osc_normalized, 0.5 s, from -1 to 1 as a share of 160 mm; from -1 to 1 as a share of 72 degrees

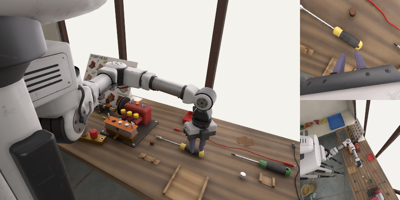R 611 -243 62, 0 1 -100, 69 -73 -1, 30. Base. Camera 51 -349 567, 77 44 -47, 49 -87 0

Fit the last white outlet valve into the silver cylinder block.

[0.025, -0.701, 0.030, -0.003, 0.001, 0.000, 0.46, 0.000, 0.000, 0.000]
